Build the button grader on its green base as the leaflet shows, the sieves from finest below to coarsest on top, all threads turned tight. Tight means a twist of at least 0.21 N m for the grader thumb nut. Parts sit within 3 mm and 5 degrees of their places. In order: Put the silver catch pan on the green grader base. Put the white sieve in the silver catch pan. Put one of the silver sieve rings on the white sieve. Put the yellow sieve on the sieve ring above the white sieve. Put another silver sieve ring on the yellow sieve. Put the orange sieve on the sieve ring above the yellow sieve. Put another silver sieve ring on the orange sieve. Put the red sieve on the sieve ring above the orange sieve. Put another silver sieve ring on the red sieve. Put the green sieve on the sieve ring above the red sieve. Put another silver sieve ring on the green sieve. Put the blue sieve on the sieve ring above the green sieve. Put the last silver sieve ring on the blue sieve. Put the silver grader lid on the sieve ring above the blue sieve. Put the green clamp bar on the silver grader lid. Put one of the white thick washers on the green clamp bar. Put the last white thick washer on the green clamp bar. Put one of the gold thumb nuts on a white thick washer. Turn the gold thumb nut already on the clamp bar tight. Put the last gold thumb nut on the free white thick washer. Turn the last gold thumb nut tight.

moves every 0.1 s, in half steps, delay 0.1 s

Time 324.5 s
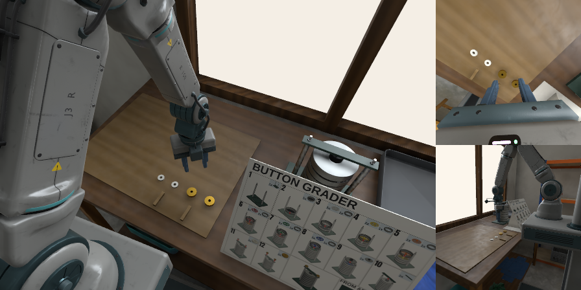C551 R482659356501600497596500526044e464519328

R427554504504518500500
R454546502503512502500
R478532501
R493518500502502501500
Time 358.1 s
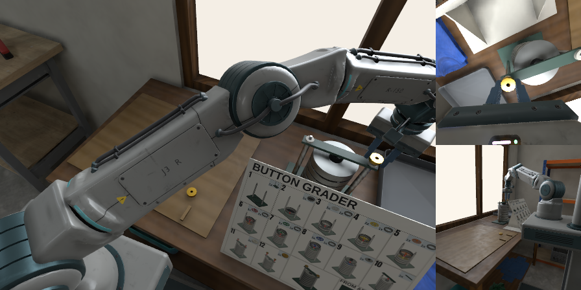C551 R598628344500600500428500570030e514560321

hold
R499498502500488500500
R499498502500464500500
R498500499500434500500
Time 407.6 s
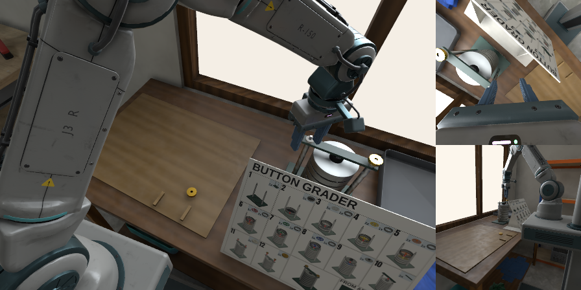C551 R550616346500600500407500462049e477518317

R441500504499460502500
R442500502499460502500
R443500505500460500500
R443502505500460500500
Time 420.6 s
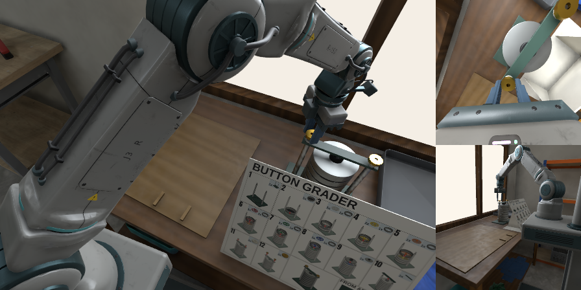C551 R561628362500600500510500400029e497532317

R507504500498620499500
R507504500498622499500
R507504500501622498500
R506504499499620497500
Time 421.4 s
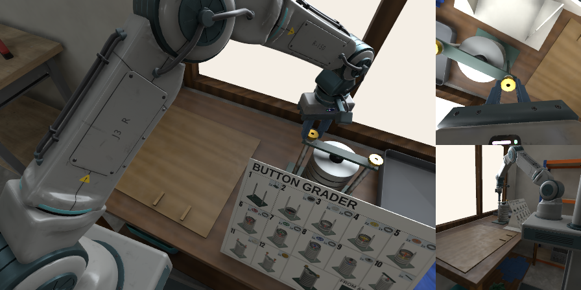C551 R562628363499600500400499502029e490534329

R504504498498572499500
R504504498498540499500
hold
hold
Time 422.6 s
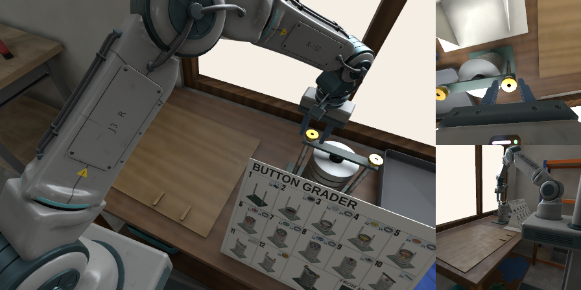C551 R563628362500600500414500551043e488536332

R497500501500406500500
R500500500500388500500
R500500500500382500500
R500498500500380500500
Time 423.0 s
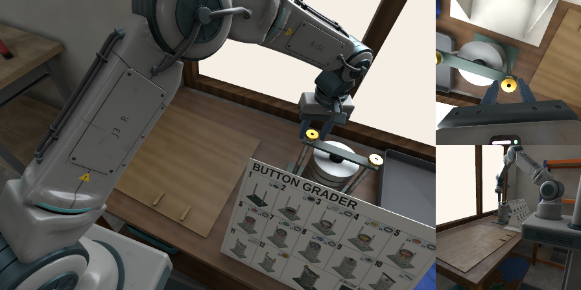C551 R562629362500600500400500494043e490534328

R498498499500380500500
R499500497499380502500
R501500498499380502500
R500500500500380500500
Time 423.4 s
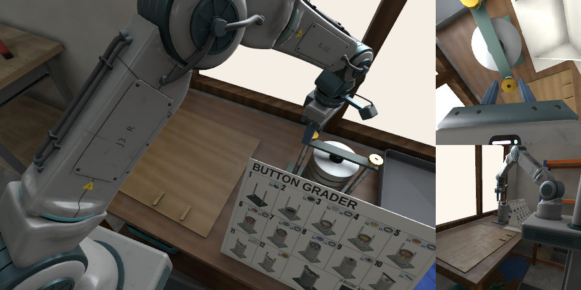C551 R562628362500600500438500421043e493533323

R500500500500380500500
R500500500500380500500
R501500498500380500500
R500500500500380500500e521500466
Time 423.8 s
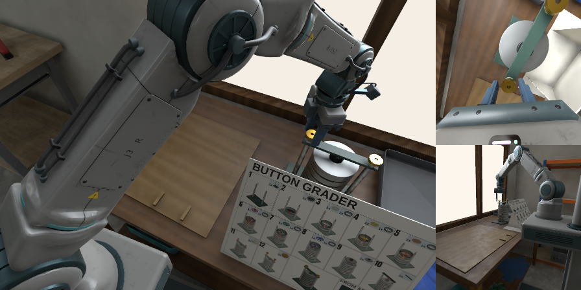C551 R563628362500600500518500402043e497532317

R498498499500380500500
R500500500500380500500
R500500500500380500500
R500500500500380500500
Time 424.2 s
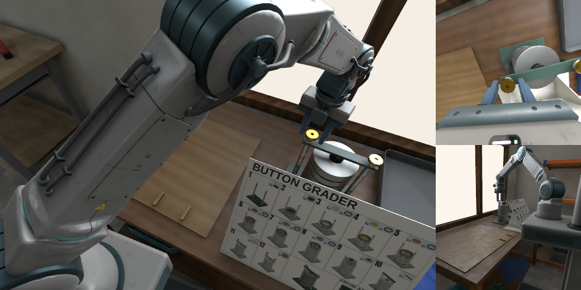C551 R563628362500600500585500448043e501533311

R500500500500380500500
R500500500500380500500
R500500500500380500500
R499500497500380500500
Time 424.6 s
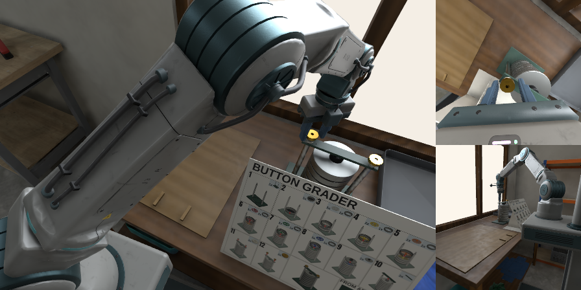C551 R563628362500600500596500530043e505534306

R499500497500380500500
R500500500500380500500
R499500502500380500500
R500500500502392501500e522516472
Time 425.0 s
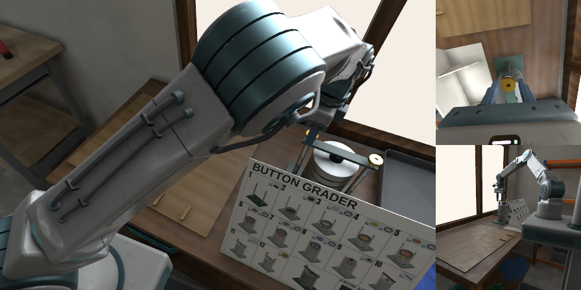C551 R563628362500600500541500591043e509536301

R499500497502414501500
R501500498500446500485
R499500502501474498500
hold
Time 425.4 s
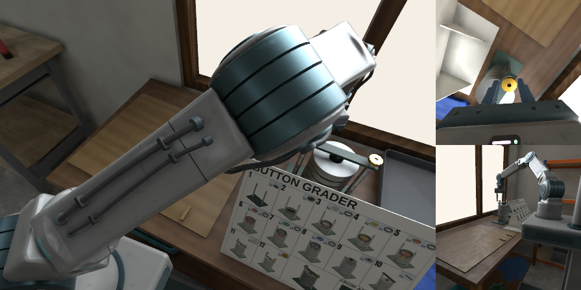C551 R563628362500600500481500598030e513539297

R499500497500500500500
R501500498499514502495
R500500500500536500500
R500500500500566500490
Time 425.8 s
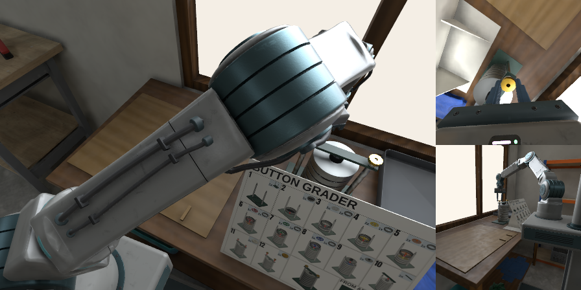C551 R563628362500600500480500598029e513538297

R500500500500596500490
R500500500500614500490
R500500500500620500500
R500500500500620500500
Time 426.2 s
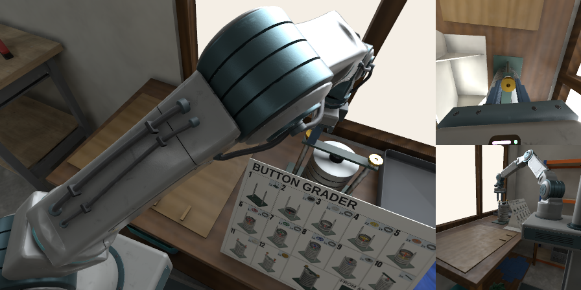C551 R563628362500600500539500592029e509536300

R501500503500620500500
R501500503500620500500e485494524
R502500504500620500500
R502500504500620500500
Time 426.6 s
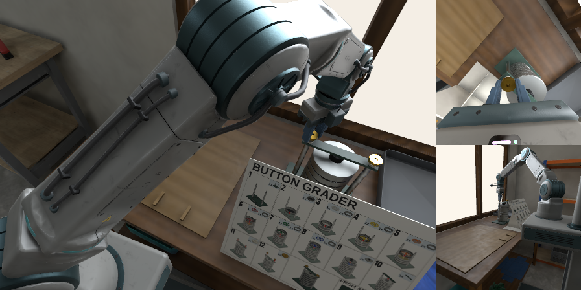C551 R562628362500600500595500532029e505533306

R502500504500620500500
R504500505500620500500
R504500505500622500500
R505500503502622501500
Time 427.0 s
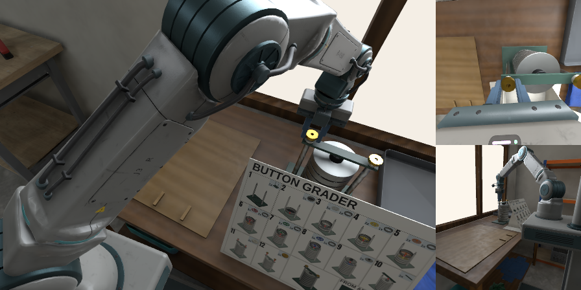C551 R562628362500600499587500450029e501532311

R507500504501620498500
R507500504501620498500
R507500504501620498500
R507500504501620498500
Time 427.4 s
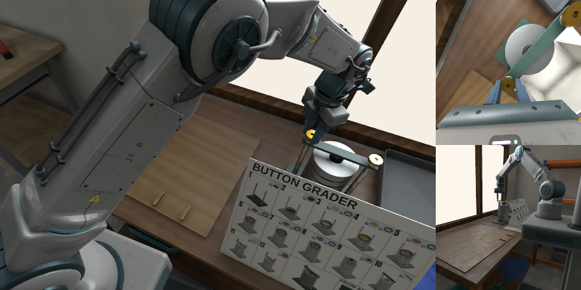C551 R562628362499600500520500402029e497532317

R506500501501620498500
R506500501501620498500
R506498501499620497500
R506498501499620497500
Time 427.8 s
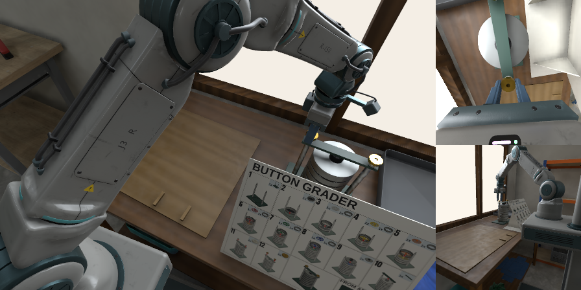C551 R562628362499600500440499420029e493533323

R504498500501622498500e485506524
R504498500501622498500
R504498500500620500500
R504498500500606500500
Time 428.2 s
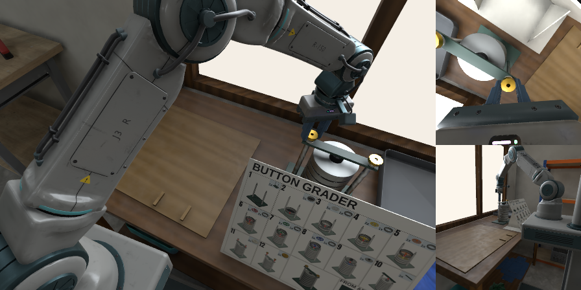C551 R562628362499600500400499492029e490534328

R502498501498586499500
R502498501498556499500
R502498501500526500500
hold
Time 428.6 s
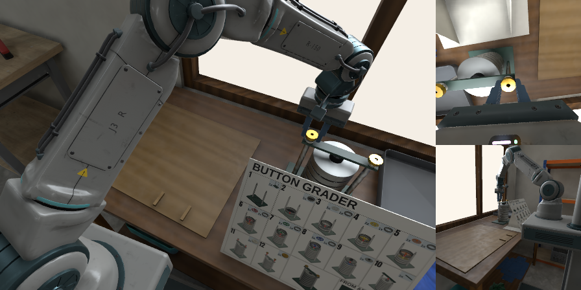C551 R562629362499600500414500551029e487536332

hold
R502498501500498500514
hold
hold
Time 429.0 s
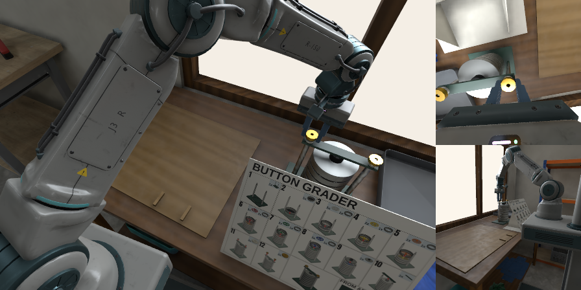C551 R562629362499600500416499554030e487536333

hold
R498500499500496500500
R498500499500476500500
R498500499500450500500
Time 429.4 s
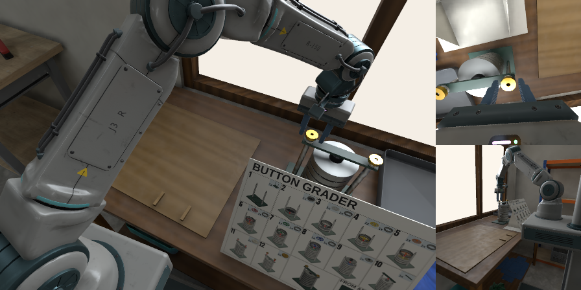C551 R562628362499600500414499552043e487536333

R501500498500418500500
R501502498500396500500
R500500500500384500500
R500500500500380500500
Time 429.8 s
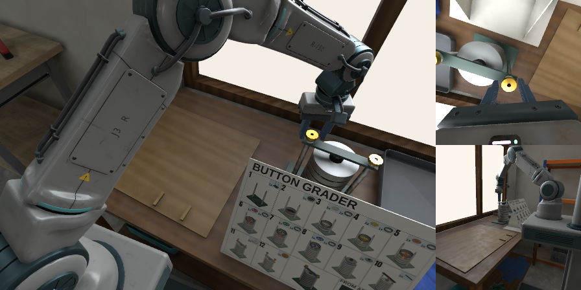C551 R563629362500600500400500494043e489535329

R500498500500380500500
R500500500500380500500
R500500500500380500500
R498500499500380500500
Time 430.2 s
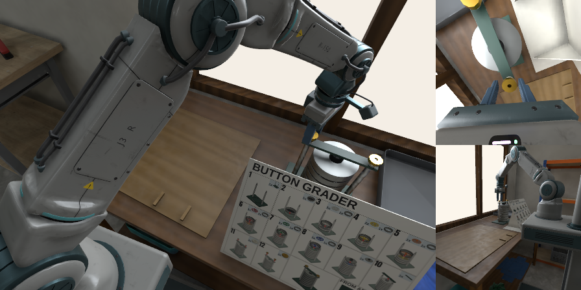C551 R562628362500600500438500421043e493533324

R499500497500380500500e521496466
R501500498500380500500
R501500498500380500500
R499500502500380500500
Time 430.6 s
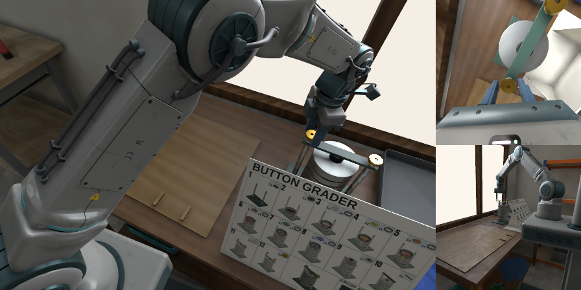C551 R563628362500600500518500402043e497532317

R499500502500380500500
R500500500500380500500
R501500498500380500500
R499500497500380500500
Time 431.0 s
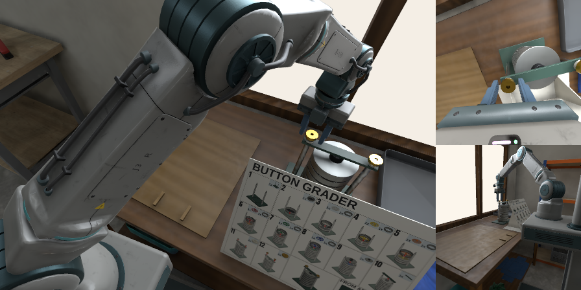C551 R563628362500600500585500448043e501532312

R498500499500380500500
R500500500500380500500
R500500500500380500500
R500500500500380500500e524510468
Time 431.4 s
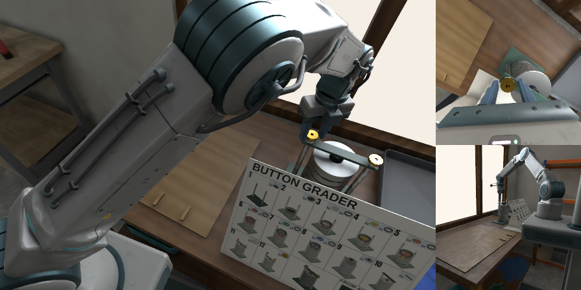C551 R562628362500600500596500530043e505534307

R500500500500380500500
R501500498500380500500
R500502500500380500500
R500500500501384498500
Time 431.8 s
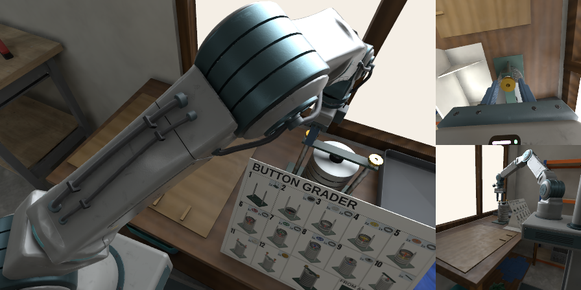C551 R563628362500600500541500591043e509536301

R500500500501402498500
R498500499500428500485
R497500501500460500500
hold
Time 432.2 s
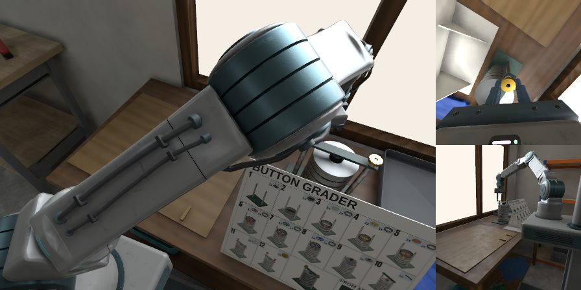C551 R562628362500600500480500598030e512538297

hold
R501500498500506500495
R501500498499524502500
R501500498500550500490
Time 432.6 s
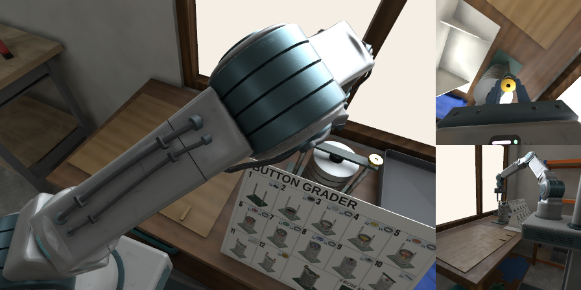C551 R562628362500600500480500598029e513538297

R500500500500582500490
R500500500500606500490
R500500500500618500500
R500500500500620500500e484490523
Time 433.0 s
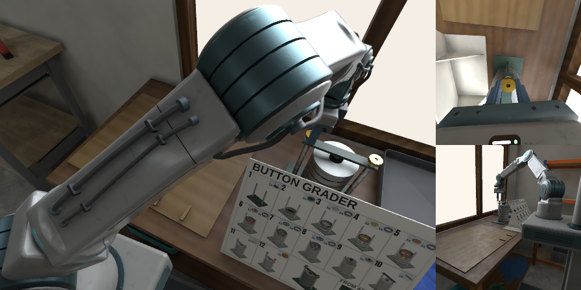C551 R562628362500600500539500592029e510536300

R502500501500620500500
R502500501500620500500
R502500501500620500500
R502500501500620500500
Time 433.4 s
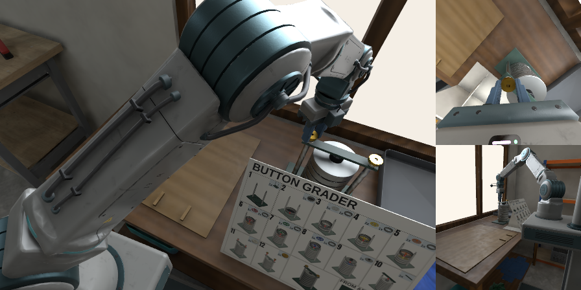C551 R562628362500600500595500532029e506534305

R503500502500620500500
R503500502500620500500
R503500502500620500500
R503500502500622500500
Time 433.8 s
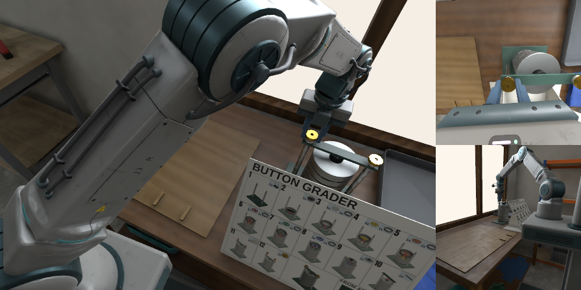C551 R562629362500600499587500450029e502533311

R503500502501622498500
R505500503501620498500
R505500503501620498500
R505500503501620498500
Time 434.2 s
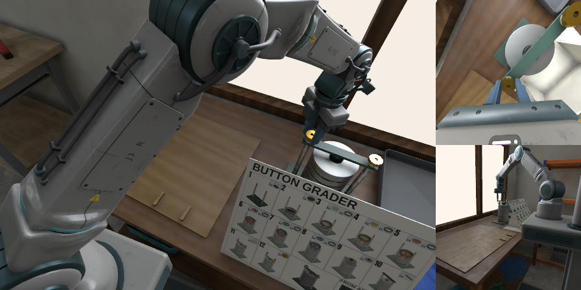C551 R562629362500600500520500402029e498532317

R505500503501620498500e486502522
R505498503501620498500
R503498502501620498500
R503498502501620498500
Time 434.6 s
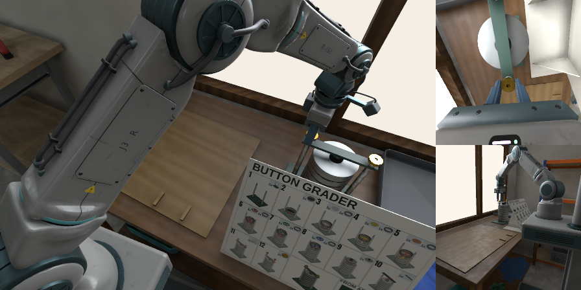C551 R562629362499600500440499420029e494533322

R503498502501620498500
R503498502500620500500
R503498502500620500500
R503498502501618498500
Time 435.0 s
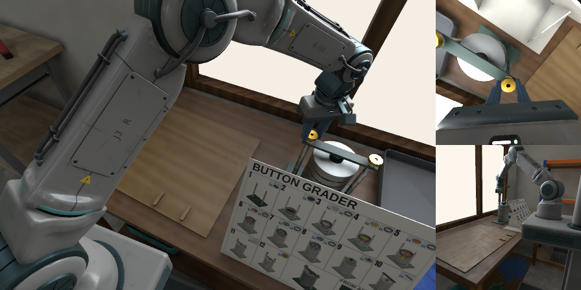C551 R562629362499600500400499492029e491534327

R502498501501598498500
R502498501500572500500
R502498501500538500500
hold
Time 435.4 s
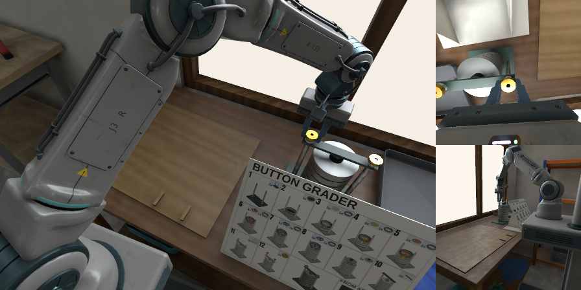C551 R562629362499600500414499552029e488536332

R502498501500502500500
hold
hold
R502498501500498500514
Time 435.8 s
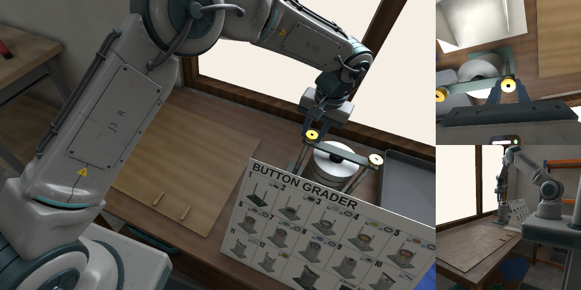C551 R562629362499600500416499554029e487536333

hold
hold
hold
R497500501498488499500
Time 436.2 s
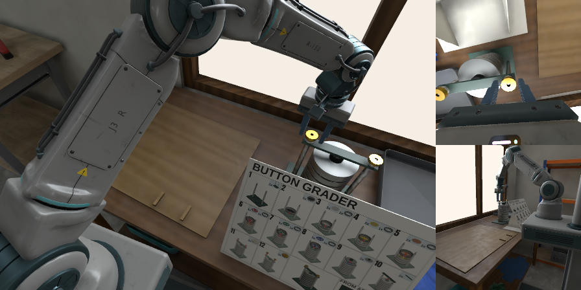C551 R563629362499600500416499553043e487536333

R498500499498466499500
R500500500500434500500
R501500498500406500500
R501500498500388500500
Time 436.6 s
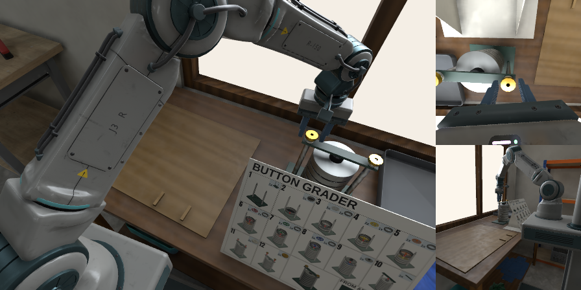C551 R562629362500600500403500524043e488535331

R498500499500380500500
R500500500500378500500
R500500500500380500500
R500500500500380500500
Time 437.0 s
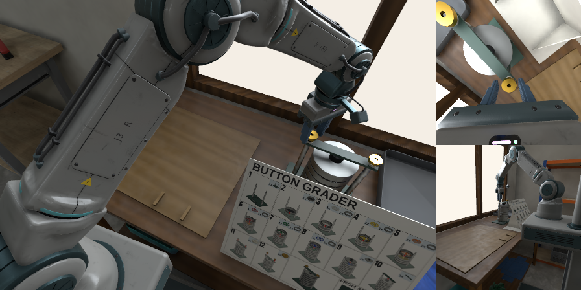C551 R562629362500600500417500444043e491533326

R500500500500380500500
R501500498500380500500
R500500500499380502500e523500467
R500500500500380500500
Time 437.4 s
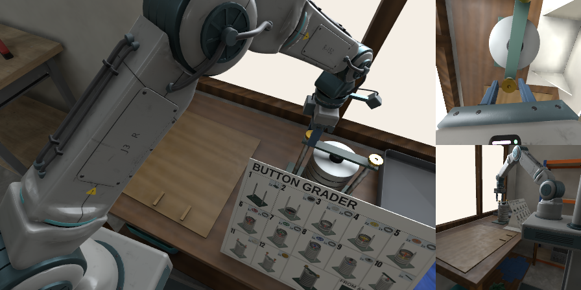C551 R562629362500600500486500401043e495532320

R500500500500380500500
R500500500500380500500
R500500500500380500500
R501500498500380500500
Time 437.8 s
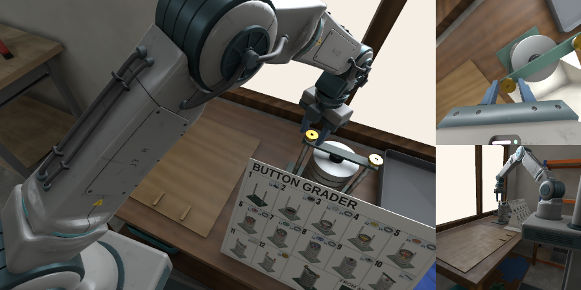C551 R562629362500600500565500424043e499532314

R501500498500380500500
R500500500500380500500
R499500502500380500500
R498500499500380500500
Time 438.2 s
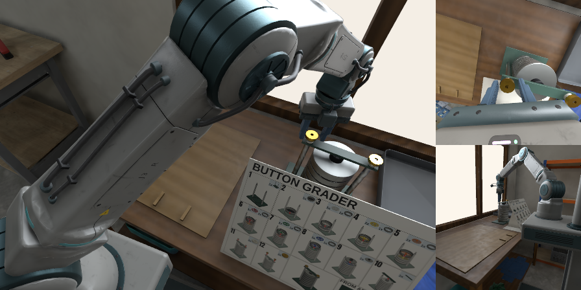C551 R563629362500600500600500499043e503533309

R498500499500380500500
R500500500501380498500e523512467
R500500500501380498500
R501500498500380500500
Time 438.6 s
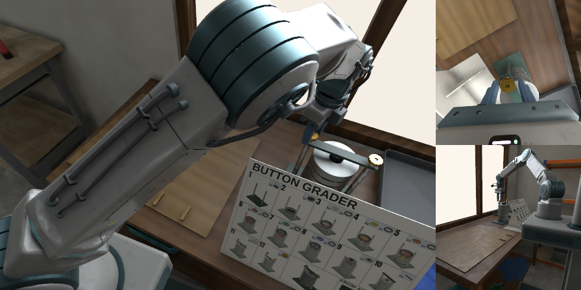C551 R563629362500600500567500574043e508535303

R500500500500380500500
R500500500500392500500
R500500500500416500500
R500500500500446500485
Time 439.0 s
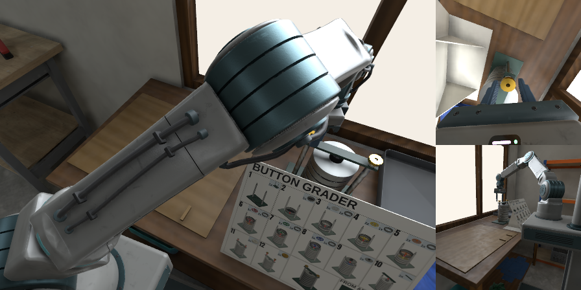C551 R563629362500600500495500600043e512538298

R500500500500474500500
hold
hold
R500500500500514500495
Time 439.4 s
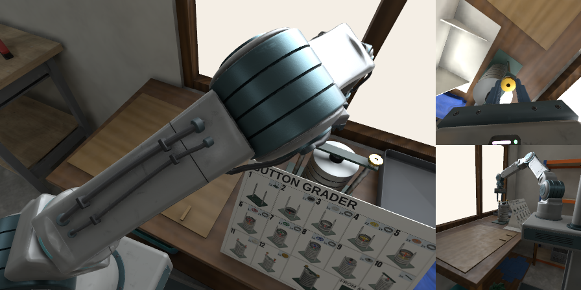C551 R563629362500600500478500597029e513539297

R500500500500536500500
R500500500500566500490
R500500500500594500490
R499500502500614500490
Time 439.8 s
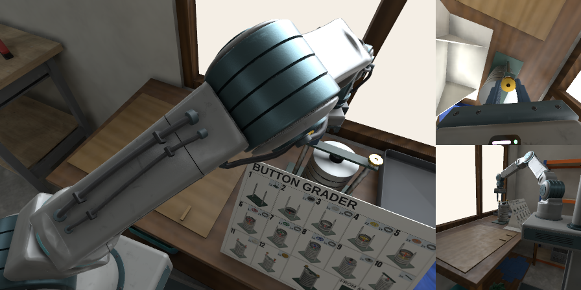C551 R563629362500600500509500600029e512538298

R499500502500620500500
R499500502500620500500
R501500503500620500500e484490523
R501500503500620500500
